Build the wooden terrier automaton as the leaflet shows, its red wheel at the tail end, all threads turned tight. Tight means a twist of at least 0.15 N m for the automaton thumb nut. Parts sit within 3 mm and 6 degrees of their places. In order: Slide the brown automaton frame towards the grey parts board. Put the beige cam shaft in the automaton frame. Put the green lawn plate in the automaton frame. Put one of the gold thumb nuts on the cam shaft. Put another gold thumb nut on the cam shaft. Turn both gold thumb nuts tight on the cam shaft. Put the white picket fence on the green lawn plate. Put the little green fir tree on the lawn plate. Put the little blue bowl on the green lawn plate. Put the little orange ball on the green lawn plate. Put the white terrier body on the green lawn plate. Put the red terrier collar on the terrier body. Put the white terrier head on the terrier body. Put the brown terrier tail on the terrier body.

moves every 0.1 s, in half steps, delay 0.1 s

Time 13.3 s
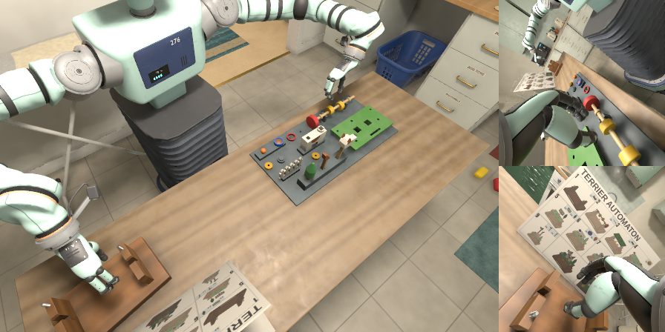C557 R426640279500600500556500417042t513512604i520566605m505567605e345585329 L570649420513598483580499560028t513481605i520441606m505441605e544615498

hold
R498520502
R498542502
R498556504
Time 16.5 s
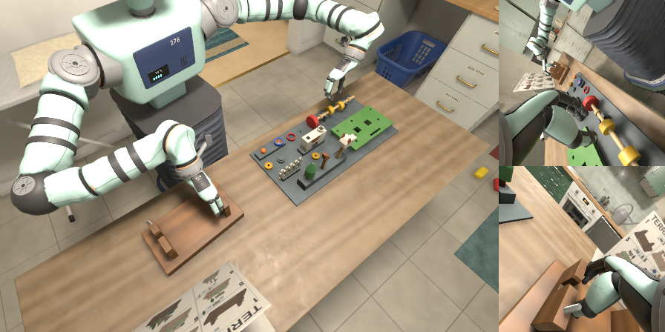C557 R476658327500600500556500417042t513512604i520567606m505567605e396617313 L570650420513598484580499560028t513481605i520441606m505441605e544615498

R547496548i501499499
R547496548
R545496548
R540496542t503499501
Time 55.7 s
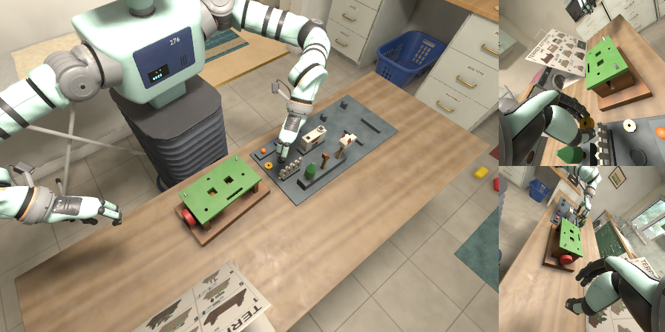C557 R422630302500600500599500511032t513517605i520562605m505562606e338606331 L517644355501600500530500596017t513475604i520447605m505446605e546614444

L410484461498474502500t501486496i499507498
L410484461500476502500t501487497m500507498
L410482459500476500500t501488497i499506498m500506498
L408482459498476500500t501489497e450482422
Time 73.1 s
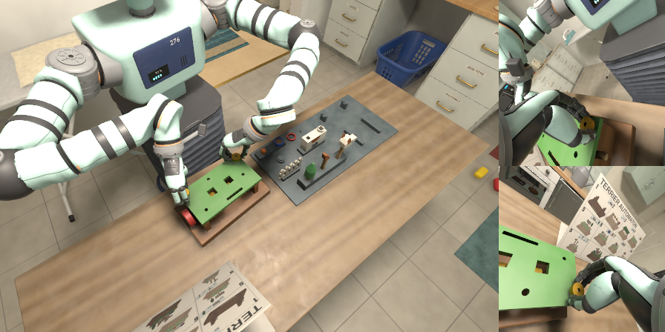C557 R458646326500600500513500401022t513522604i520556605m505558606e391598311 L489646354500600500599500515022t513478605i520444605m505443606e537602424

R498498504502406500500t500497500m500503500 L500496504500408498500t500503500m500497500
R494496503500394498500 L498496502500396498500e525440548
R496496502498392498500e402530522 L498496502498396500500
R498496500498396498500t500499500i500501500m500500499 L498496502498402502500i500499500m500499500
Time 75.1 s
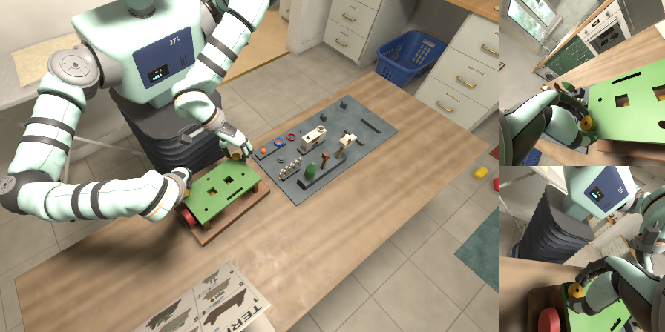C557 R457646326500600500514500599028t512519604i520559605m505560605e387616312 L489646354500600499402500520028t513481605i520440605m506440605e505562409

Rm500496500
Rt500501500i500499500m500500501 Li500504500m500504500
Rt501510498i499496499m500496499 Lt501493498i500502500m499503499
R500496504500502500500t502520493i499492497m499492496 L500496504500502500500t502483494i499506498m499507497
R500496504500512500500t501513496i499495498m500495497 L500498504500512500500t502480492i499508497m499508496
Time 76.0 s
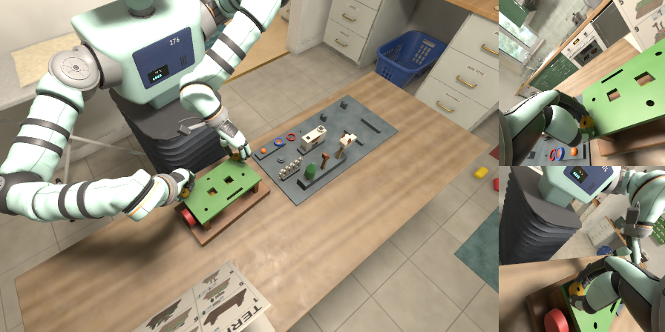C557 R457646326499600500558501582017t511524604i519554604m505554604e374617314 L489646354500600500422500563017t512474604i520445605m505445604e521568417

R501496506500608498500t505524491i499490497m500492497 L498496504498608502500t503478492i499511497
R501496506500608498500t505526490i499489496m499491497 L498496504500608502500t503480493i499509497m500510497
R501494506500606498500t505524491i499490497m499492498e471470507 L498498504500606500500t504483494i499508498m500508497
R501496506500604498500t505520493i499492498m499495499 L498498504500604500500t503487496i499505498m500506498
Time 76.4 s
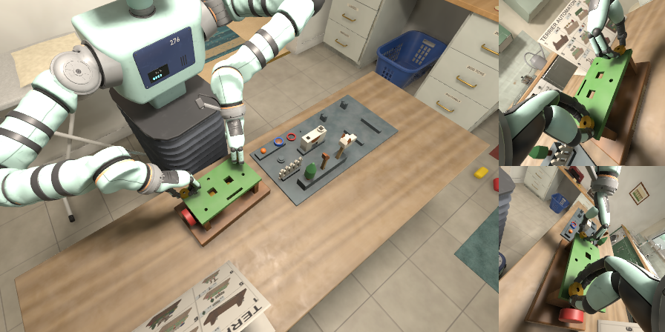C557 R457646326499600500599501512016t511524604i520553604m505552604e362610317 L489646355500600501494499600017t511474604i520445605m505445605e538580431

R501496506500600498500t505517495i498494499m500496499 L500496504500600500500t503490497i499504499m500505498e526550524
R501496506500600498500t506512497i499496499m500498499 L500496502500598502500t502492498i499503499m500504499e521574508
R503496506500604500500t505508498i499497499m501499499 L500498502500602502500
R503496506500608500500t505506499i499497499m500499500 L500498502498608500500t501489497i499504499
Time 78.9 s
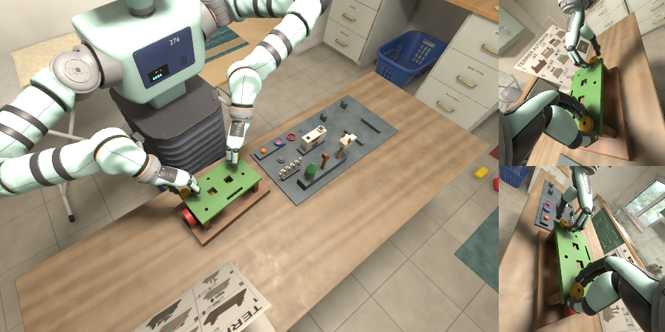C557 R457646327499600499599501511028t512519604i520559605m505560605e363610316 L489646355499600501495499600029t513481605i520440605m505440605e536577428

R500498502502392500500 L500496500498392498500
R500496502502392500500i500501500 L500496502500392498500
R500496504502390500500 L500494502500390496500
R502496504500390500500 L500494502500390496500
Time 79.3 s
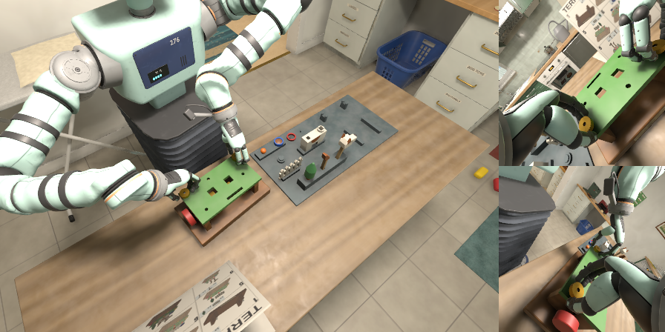C557 R457646326500600500559500581029t513519604i520560605m505560605e377615313 L489646354498600500423499564029t512481605i520440605m505440605e517566414

R502496504500416500500 L500494502500416498500
R502496504500460502500 L500494504500460498500
hold
R501494506498500500500 L500496504
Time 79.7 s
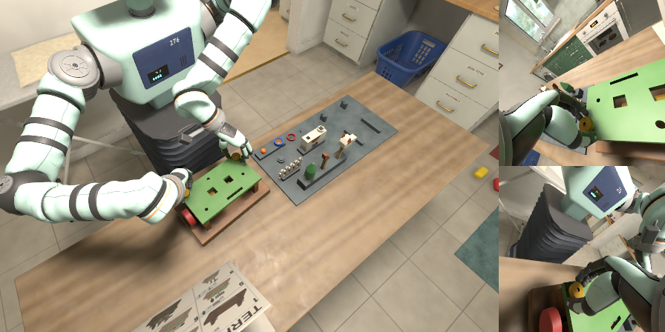C557 R457646326500600501514499599029t513519604i520560605m505561605e387614312 L489646354499600499402500520029t512481605i520440605m505440605e506563409

R498496504
hold
Rt500504500i500496500m500496500 Lt500494500i500505500m500504500
R500496504500498500500 L500498504500498500500
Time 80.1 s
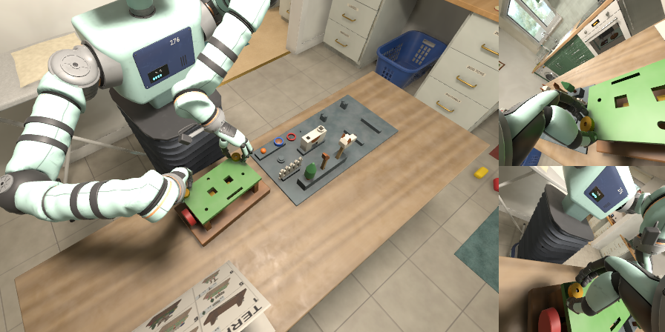C557 R457646326500600500514500599029t513519604i520560605m505560605e387614312 L489646354500600499402500520029t512481605i520440605m505440605e506563409

Rt500504500i500496500m500496500 Lm500505500
Rt500501500 Lt501496499m500501500
R500498504t500509498i500496499m500497499 L498496504500502500500t501486495i499506498m500506497
R500498504500502500500t502523492i499490497m500490496 Lt503476491i498511497m499511496
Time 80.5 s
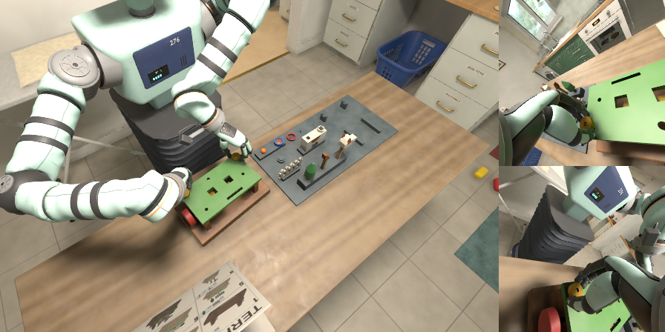C557 R457646326500600500513500599022t513521604i520556605m505556605e387614312 L489646354500600500402500519020t513476604i520445605m505443605e505563409

R500496504500526502500t504535484i498484494m500485493 L500496504500526500500i498511496m499511495
R501496506500570502500t503531486i498487495m500488494 L500496504500570500500t502479492i498511497m499512496
R501496506498600500500i498486495m499486494 L501496506500598500500m500511496
R501496506498606498500t503527488i498488496m499487495e417498516 L501496506498606500500t501482493i499509497m500509496
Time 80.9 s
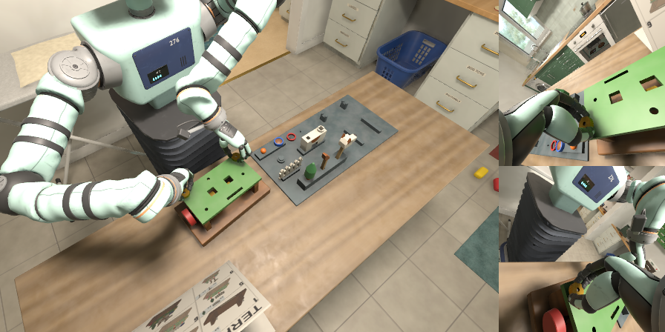C557 R457646326499600500547500588016t513525604i520553604m506554604e376615313 L489646354500600500415500553016t514474604i519446605m504444605e518566415

R501496506500608498500t503524490i498490497m499490496 L501496506498608500500t500485495i499508498m501508497
R502496504500608498500t502520493i498493498m500492497 L500496504500608500500t499488496i500506498m501506498
R502496504500606498500t502516495i499495499m500494498 L502498504500608502500t499490497i499505499
R501496506502604498500t501513496i500497499m500496499 L500498504500606502500t499492498i500504499m500505499
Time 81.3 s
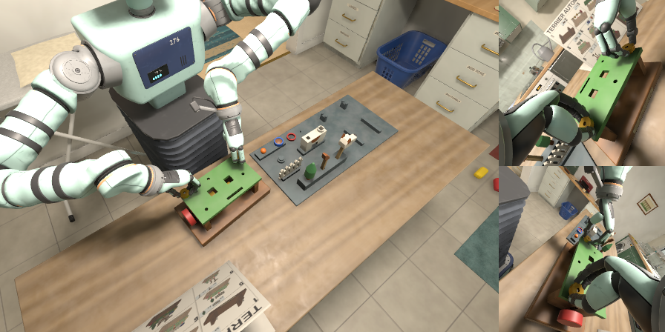C557 R457646326499600499597501524016t513524604i519553604m505553604e363608316 L489646355501600501482500598016t513474604i520446605m505444605e537579429

R501496506502602498500t501509497i500498499m500497499 L500498504500602502500t499494498i499503499m500504498
R502496504500600500500t502507498i500499499m500498499 L502496502500600502500t500495499i500503499m500504499e524564516
R502496504498600500500m500496499 L502496502500598502500t500495499i500502500
R502496504498604500500t503512497i499495499m500493498 L502498502500602502500t499492498i500502499m500504499
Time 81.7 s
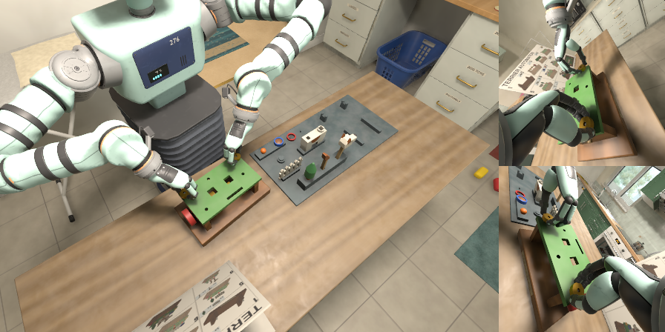C557 R457646327499600501586501449018t512524604i520554604m505555605e369605314 L489646355502600501557498582018t513475604i520446605m505444605e542591433

R502496504500608500500t504519494i499492498m500490496 L500496502500608504500i499503499
R502496504498608500500t504521492i498490497m500488495 L498496502500610504500t498493498
R502496502496596502500t504519493 L498496502500596502500t498494498
R500494502496554502500 L496496502500554502500t498493498
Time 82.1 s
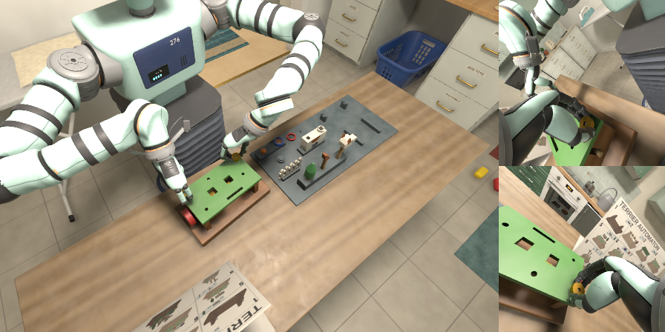C557 R458646327501600501522501403016t513526603i520553604m505555605e390596311 L490646355501600500599499516018t513475604i520446605m505444605e537602423

Rt503518494
Rt503517494i499492498m499490496 L496496502500502500500t499491497m500505498
Rt502515495i499493498 Li500504499
Rt501510497i500495499m500494498 Lt499494499i500502500m500503499
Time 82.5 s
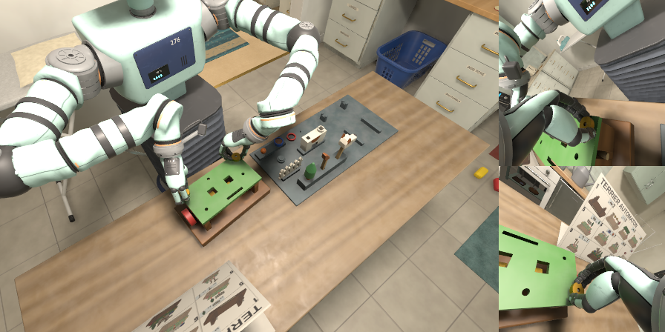C557 R458646327500600500508500400016t513526604i520553605m505555605e393594312 L490646355500600499600500501017t513475604i520446605m506445605e535603421

Rt500502500i500499500m500498500 Lt500499500i500501500m500501500
R500496504500502500500t500499500i500501500m501501500 Lt500501500i500499500m500499500
Rt500499500m500501500e506490501 Lt500501500i500498500m500498500
R500496504500488500500t500498499i499502499m500502499 L498496502500488500500t500501500i500497500m500497500
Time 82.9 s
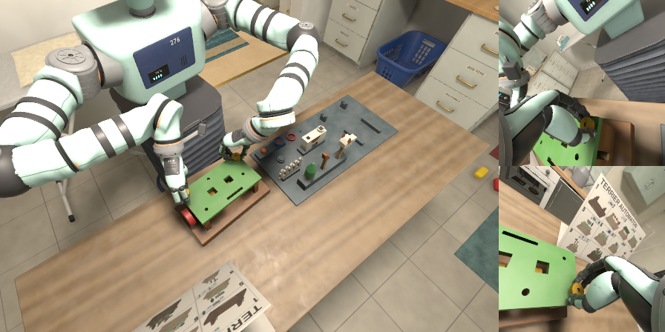C557 R458646327500600500507500400019t513524604i520555605m505557605e393593312 L489646355500600499600500501020t514477605i520446605m506444605e535603421

R500496504500450500500t500498500i500502500m500502500 L498496504500452500500t499502500i500496500m500496500
R498498504500418500500t500497500i500503500m500503500 L500498504500418500500t499503500
R496498502500406500500i500502500 L498498504500406500500e531464551
R496496502500404498500 L498496502500404500500i500498500
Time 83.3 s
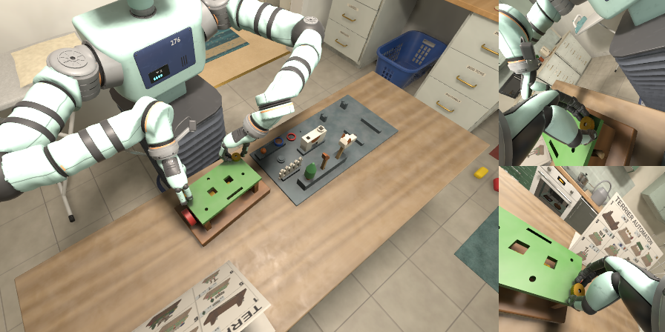C557 R458646327499600501548501413024t513522604i520557605m505559605e378602312 L489646355501600500590499544026t513480605i520442605m506440605e541598430

R498496502500404498500t500498500m500499500e416522520 L498496502498406500500
R498498500500404498500i500501500m500499500 L498496502498406502500t500501500
R498498498500404498500i500502500 L500496502498406502500
R500496500500406498500t500499500m500501500 L500496502498406500500
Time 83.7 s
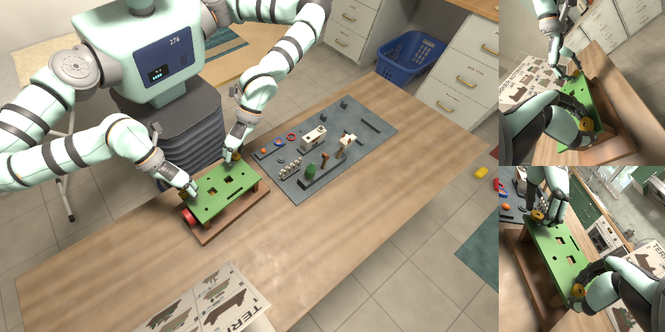C557 R457646327499600500595501468027t513520604i519558605m505559605e363604316 L489646355500600501538499593028t513481605i520440605m506440605e540583433

R500496500500406498500m500501500 L498496502498404500500
R500496500502406498500t500499501i501501501 L500496502498404500500
R500498500502406500500 L500496500500406498500
R500496502500406500500e557540484 L498496500500406498500
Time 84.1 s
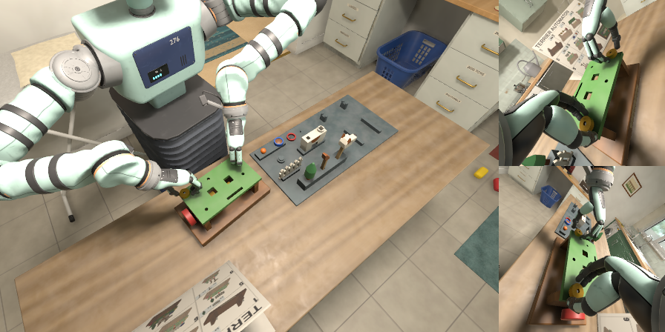C557 R457646327500600500592501539029t513519604i520560605m505560605e366609315 L489646355499600500466500594029t513481605i520440605m506440605e531574423

R500496502500406500500 L500496502500404498500
R500496504500404500500 L500496504502404498500
R500496504500404502500 L500496504502406498500
R500496504500418502500 L500496504502416498500
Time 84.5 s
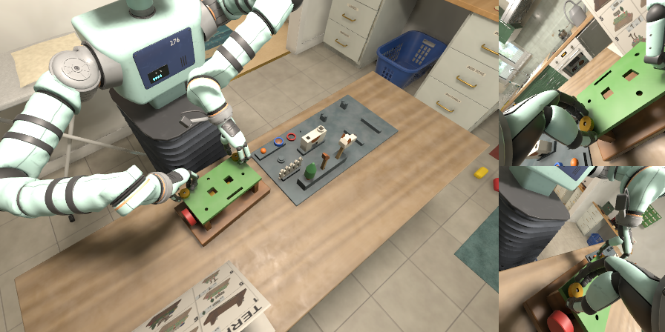C557 R457646326501600500542500591029t513519605i520560606m505560605e381614312 L489646354499600499412499548029t513481605i520440605m506440605e512565411

R500496504498454502500 L500494504502452498500
R500496504498486502500
hold
hold
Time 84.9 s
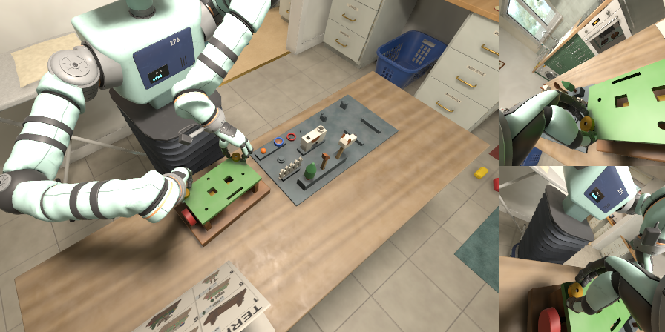C557 R457646326500600500513500599029t513519605i520560606m505560605e387613312 L489646354500600500402500519029t513481605i520440605m506440605e506563409

R500498502
hold
L500498502
L500498502
hold
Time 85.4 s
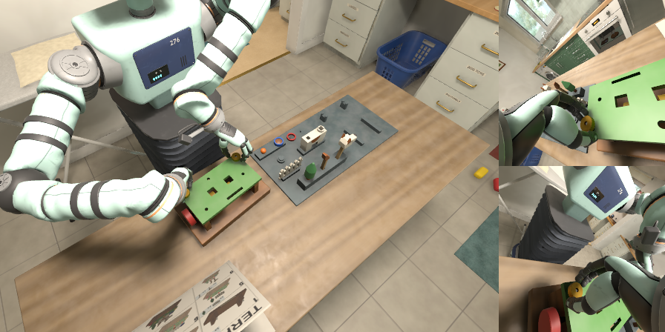C557 R458646326500600500513500599029t513519605i520560606m505560605e387613312 L489646354500600500402500520029t513481605i520440605m506440605e506563409

hold
R498498504500498500500t500505500i500495500m500496500 L500498502t500495500i500503500m500504500
Rt500506500i500494500m500495500 L500498502500498500500t500494500i500504500m500505500
R500498502 Li500504500
Rt500504499m500499500 L498498504t500496499i499502500m500502500
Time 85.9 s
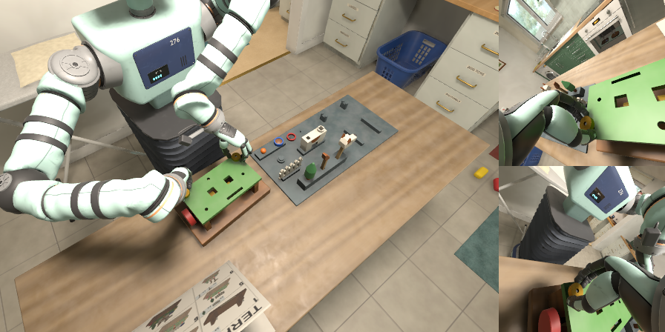C557 R457646326500600500513500599021t513522605i520555606m505556605e387613312 L489646354500600500402500519021t513477605i520444605m506443605e505563408

Rt501511497i499496499m500498499 L500498504498502500500t501484495i499507498m499507497
R500496504500510500500t501514496i499495498m500496498 L500498504498510500500t503474489i498512496m499512494
R501496506500548500500t501512496 L500498504500546500500m499512495
R501496506498588500500t501514496i499493498m500494498 L500496504500586500500t501482494i499508498m500509497
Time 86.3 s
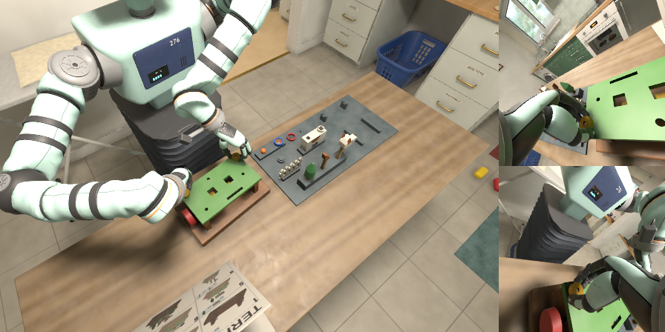C557 R457646326500600500529500596018t512524604i520554605m505555604e383613312 L489647354500600500406500534016t514474604i520446605m505445604e510564410

R501496506498604500500t502515496i499492498 L501496506500606500500t500484494
R501496506500608498500t503518495i498491498m500493498 L501496506500610500500t500482494
R500496504500608498500i498493498m499494498 L500498504498608500500t500483494
R500496504500608498500t503515495i499495498m499496499 L500498504498608502500t500485495i499507498m500508497
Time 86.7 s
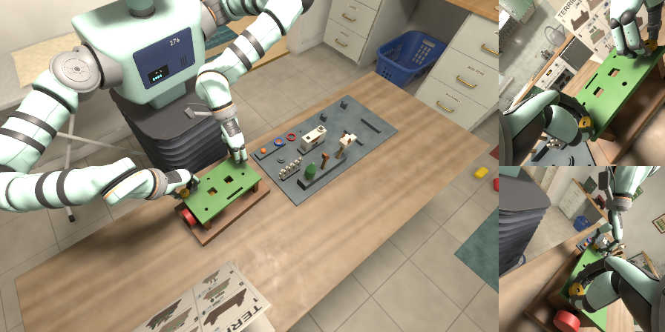C557 R457646326499600499590501544017t512524605i520553605m505554604e366609315 L489646355500600500461500592016t513474604i520446605m505444605e531575423

R501496506500606498500t503512497i499496499m500498500 L502498504500606502500t500487496i499505499m500507498
R501496506500604498500t503507498i500498499m501500500 L502498504500604500500t500490497i499504499m500505498
R503496506500602498500 L500498502498602500500t500491497i500503499
R502496504500600498500t503505499i499498500 L502498502500600502500t500492498e519572508
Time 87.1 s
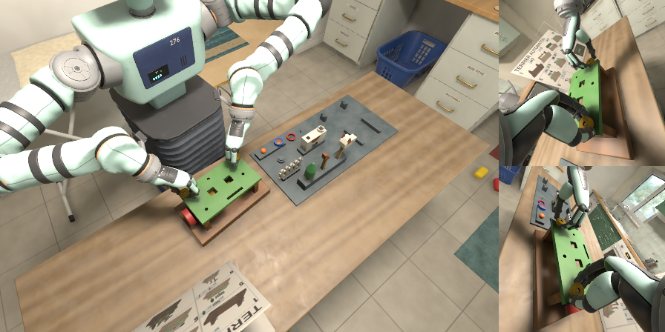C557 R457646327499600500594501467018t511524604i520554605m505556605e364603316 L489646355502600500539499592017t513475604i520446605m505444605e541585433

R502496504500602498500t504506498i499497499m500497499 L502496502500602502500
R502498504500606500500t504510498i499494499m499495499 L500496502500606504500t500487496i499504499m500506498
R502498504498608500500t504511497i499493498m499494498 L498496502500608504500t500486496i499506499m500507498
R502496504498608500500t504513497i499492498m500493498 L498496502500608502500
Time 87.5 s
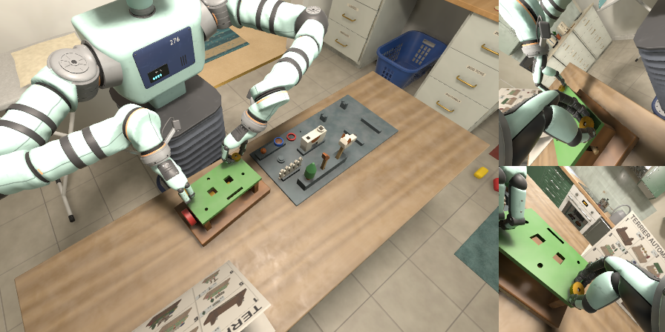C557 R458646327500600501541501409018t512525604i520554605m505556605e382600312 L489646355501600500593499535017t513475604i520446605m505445605e540601428

R502494504496576500500 L496496500500576502500t499486496
R502494502496530502500t503512497i499493498m500494498 L496496500500532502500t499488496i499505498
Rt503510497i499495498m500495498 Lt498489497i499504499m500505499
Rt503508498i499496499m500497499 L496496502t498491498i499502499m500504499
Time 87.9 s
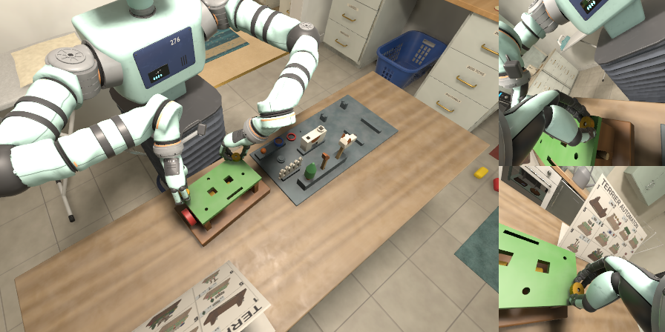C557 R458646327500600500508500400017t512525604i521554605m505556605e393594312 L490646355500600499600500502017t514475604i520446605m505445605e535603421

Rt503506498i499497499 Lt498492498m500503499
R500496504t501503500i499499500m500499500 Lt499496499i500501500m500502499
R500496504500502500500t500501500i500499500m500499500 Lt501500500i501500500m500500499
Rt500499500i500501500m500501500 Lt500501500i500499500m500499500
R500496504500498500500t500498500i500501500m500502500 L496496502500498500500t500501500i500498500m500498500
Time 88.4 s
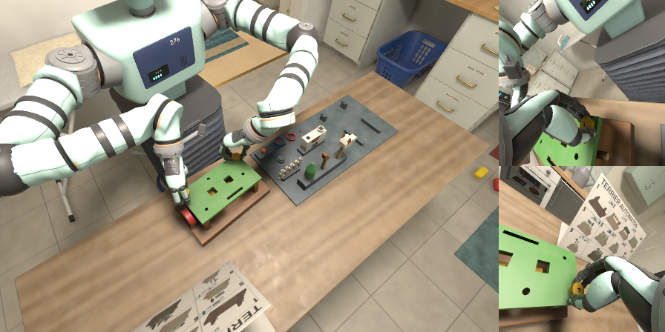C557 R458646327500600500508500400020t511524605i521555606m505557605e393593312 L489646355500600500600500502020t514477605i520445605m505444605e535603421

R500496504500466500500t501498500i500502500m500502500 L498498504500466500500t500502500i500497500m500497500
R500498504500422500500t501496500i500504500m500504500 L498498504500422500500t500503499i500496500m500496500
R496498504500400500500e396570508 L498496504500398500500e538462559
R496496502500392498500t500497500m500501500 L498496502500392500500t499502500
